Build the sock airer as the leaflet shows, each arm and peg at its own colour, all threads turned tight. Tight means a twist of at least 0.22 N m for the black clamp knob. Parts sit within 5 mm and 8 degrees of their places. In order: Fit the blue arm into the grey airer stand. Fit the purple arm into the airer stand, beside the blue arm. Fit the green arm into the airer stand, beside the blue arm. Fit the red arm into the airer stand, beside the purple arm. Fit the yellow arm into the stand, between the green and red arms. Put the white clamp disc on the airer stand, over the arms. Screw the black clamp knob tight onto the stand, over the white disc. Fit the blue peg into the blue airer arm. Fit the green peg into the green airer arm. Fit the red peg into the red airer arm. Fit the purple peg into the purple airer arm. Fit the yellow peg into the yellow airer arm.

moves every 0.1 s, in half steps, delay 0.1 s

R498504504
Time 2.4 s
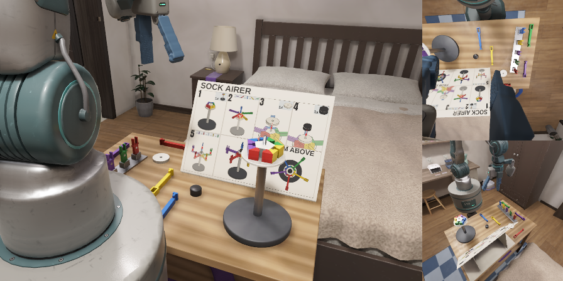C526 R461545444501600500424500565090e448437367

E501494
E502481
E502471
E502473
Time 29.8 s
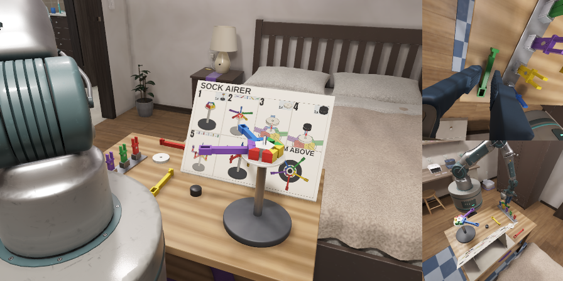C526 R399627445520598492591479464023e405480419

hold
R501510508
R503520512499500503500
R505530513
R506534509
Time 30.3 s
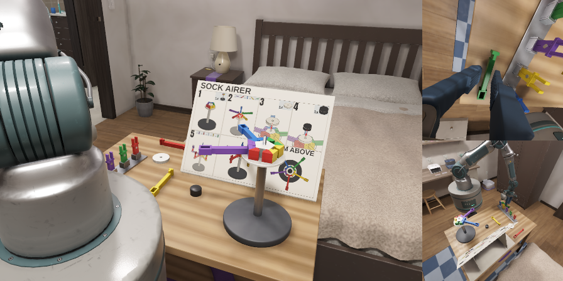C526 R400630446519598492591480464023e405483421

R503532503
R501526502
R500518504
R500514504500500500477
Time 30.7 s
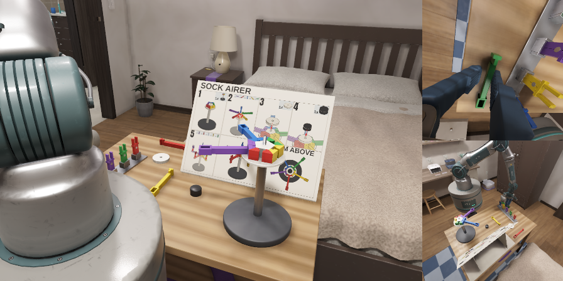C526 R400635446519598492591480464023e404486424

hold
hold
hold
hold
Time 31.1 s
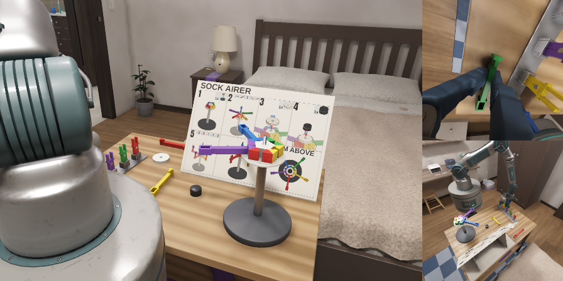C526 R401636446519598492591480464011e404487424

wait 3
R500500504
R499490503
R499474503
R501448502500502500500
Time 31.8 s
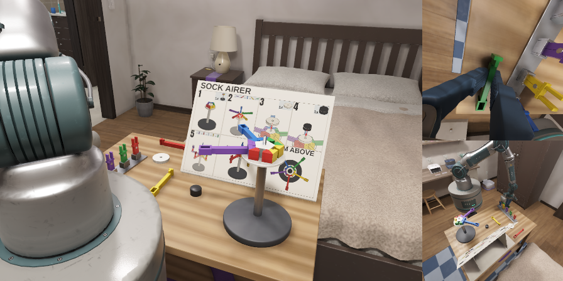C526 R400634446519598492591480464011e405485423

R505422502500504500500
R515402500500514500500
R524394496497524499500
R537400494497538499500
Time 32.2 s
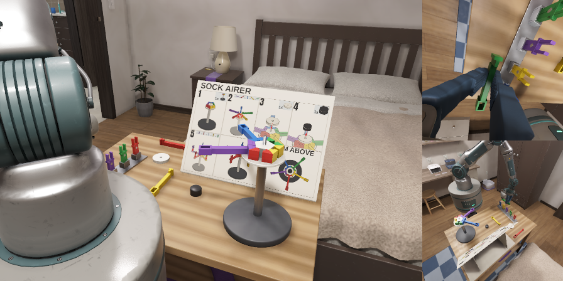C526 R403617446518598492589480458011e411470414

R547412492497548499500
R559424490497560499500
R569434486496570498500
R583444484496580498500
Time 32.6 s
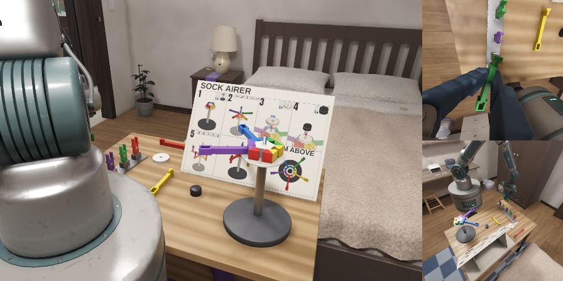C526 R413599443514598485568480429011e424458406

R595454480497586497500
R601464480498590499500
R604474478498590499500
R607478480496590499500
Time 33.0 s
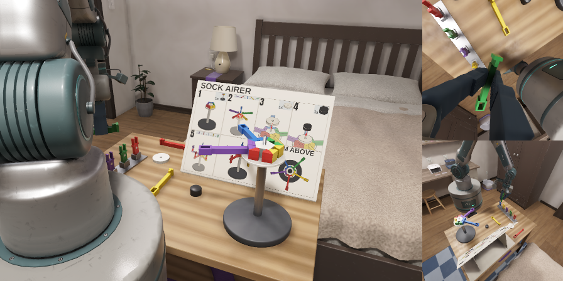C526 R433589439502598479515479403011e440452400

R607480481496590498500
R607480484498588498500
R607482482498588499500
R608480483497590499500
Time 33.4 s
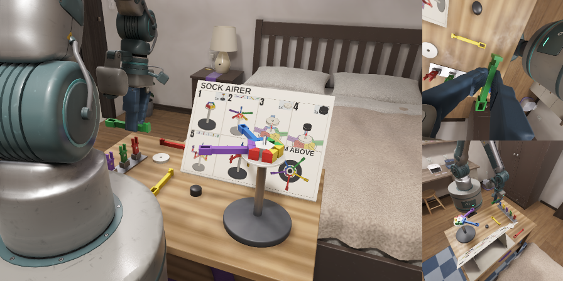C526 R455585434488597481455478414011e454448394

R611480484496590498500
R611480486497588497500
R611480486498588499500
R610480485498590499500
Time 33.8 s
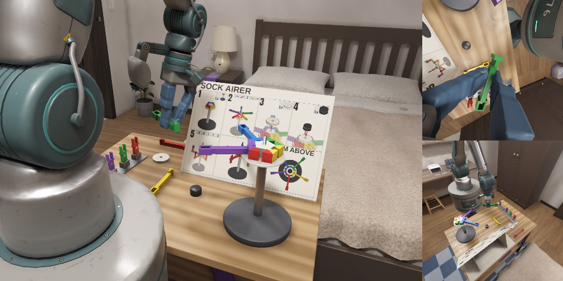C526 R477580429479597490412476458011e466446386

R613480485499590497500
R613480486498590498500
R615480486498588498500
R617480485498588498500
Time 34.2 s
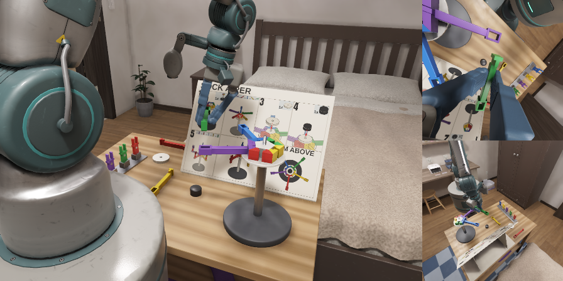C526 R500575425476597505405476520011e474445378

R620480484499588498500
R625478484499580498500
R626480483499566498500
R614492483499546499500
